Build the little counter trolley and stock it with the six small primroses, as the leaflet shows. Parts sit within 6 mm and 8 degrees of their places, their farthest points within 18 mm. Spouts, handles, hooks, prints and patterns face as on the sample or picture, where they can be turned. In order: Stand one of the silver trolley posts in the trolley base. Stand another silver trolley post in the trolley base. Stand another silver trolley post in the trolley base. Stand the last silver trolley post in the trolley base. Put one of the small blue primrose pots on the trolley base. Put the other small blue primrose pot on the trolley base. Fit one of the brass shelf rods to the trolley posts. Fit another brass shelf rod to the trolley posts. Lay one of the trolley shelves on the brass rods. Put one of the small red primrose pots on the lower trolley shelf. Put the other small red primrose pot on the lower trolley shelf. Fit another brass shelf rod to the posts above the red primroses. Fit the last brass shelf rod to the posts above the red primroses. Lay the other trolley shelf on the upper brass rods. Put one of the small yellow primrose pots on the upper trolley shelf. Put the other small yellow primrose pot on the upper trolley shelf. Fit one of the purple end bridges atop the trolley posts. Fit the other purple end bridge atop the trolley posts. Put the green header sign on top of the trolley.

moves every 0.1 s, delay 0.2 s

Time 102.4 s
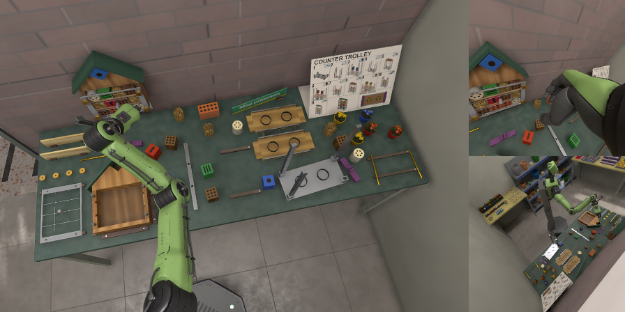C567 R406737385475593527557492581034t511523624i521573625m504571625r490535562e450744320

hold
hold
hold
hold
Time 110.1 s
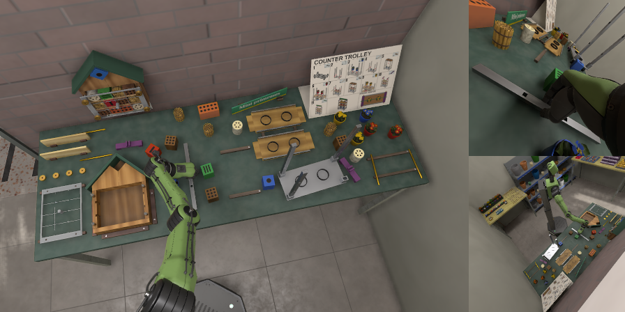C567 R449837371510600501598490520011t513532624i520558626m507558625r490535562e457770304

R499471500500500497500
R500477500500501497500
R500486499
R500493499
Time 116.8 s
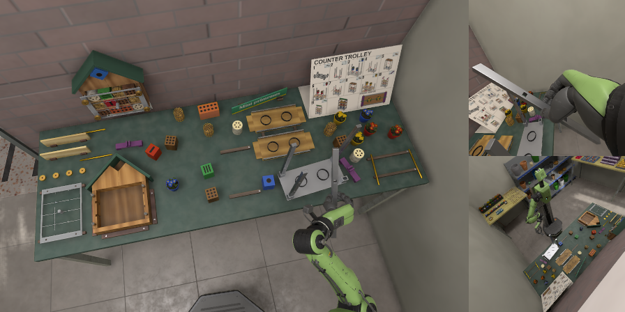C567 R588746316514567573599485494011t513532624i520558626m507558625r490535562e593759233

R500499500 B520498433
B518499443
B515499453
R499499500 B512499463
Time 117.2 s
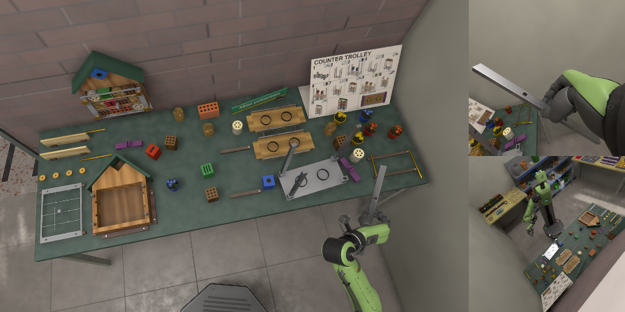C567 R612745302528567569596485475011t513532624i520558626m507558625r490535562e600759220

B508499474
B504499487
R498499500
hold
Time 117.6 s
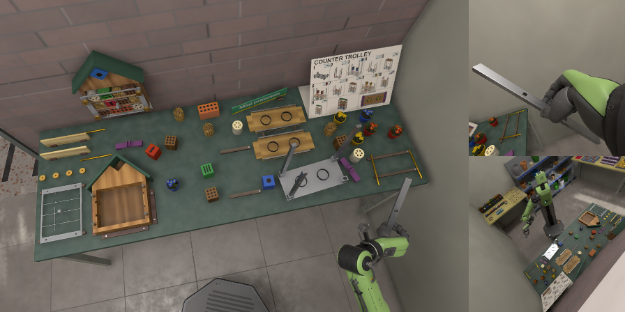C567 R621746295534567566593486467011t513532624i520558626m507558625r490535562e602759214

R499499500
hold
hold
hold
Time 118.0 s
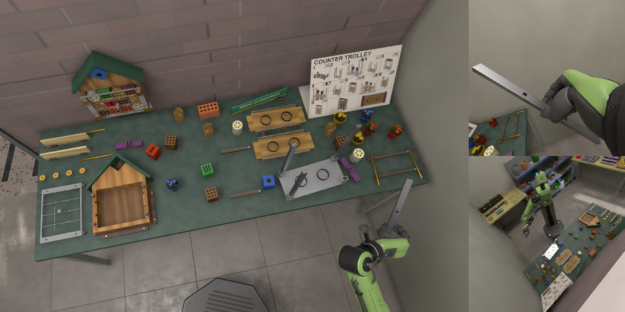C567 R621745295534567566593486467011t513532624i520558626m507558625r490535562e602759214

hold
R501501505501499500500 B500500500
R503502511502498501500
R505504522505496502500
R506505532508494503500
R507508541511492504500
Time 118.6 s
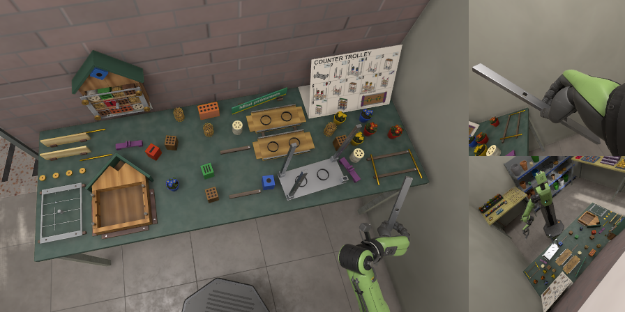C567 R622746298532566569594487469011t513532624i520558626m507558625r490535562e601761216

R508509546513491504500
R507510547514490504500
R506511546514490504500
R505513544514490503500
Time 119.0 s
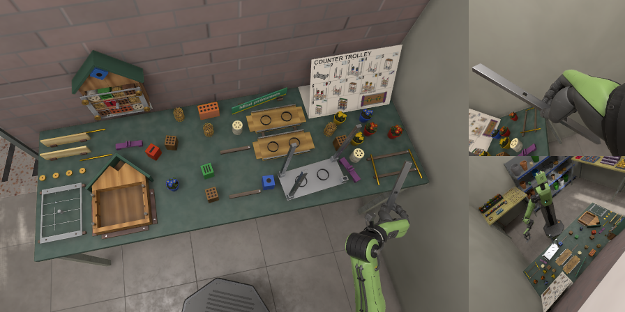C567 R625749317520555581598497479011t513532624i520558626m507558625r490535562e596766222

R504515542513490503500
R502516539513491503500
R501518537514491502500
R499519534514490501500
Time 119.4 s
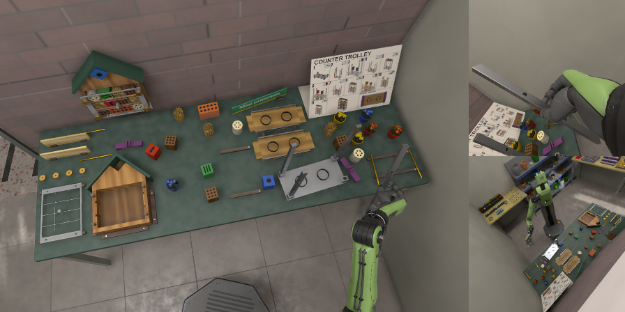C567 R627754334507541591600503491011t513532624i520558626m507558625r490535562e591770227

R497521531513491501500
R495523526513491501500
R493524522513491500500
R492526518512492500500
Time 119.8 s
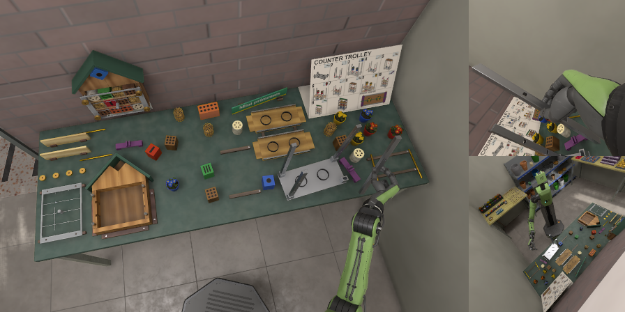C567 R626763350491520598600506508011t513532624i520558626m507558625r490535562e583774235

R491525514511493499500
R491523508509494499500
R492519504507496499500
R494513502504497499500
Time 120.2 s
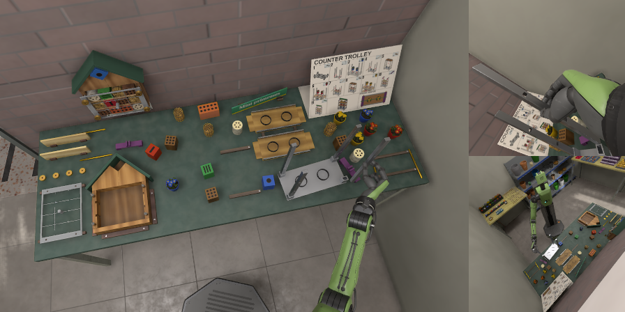C567 R622773357480504598598502520011t513532624i520558626m507558625r490535562e577776240

R496507501503498499500
R498503500
hold
hold
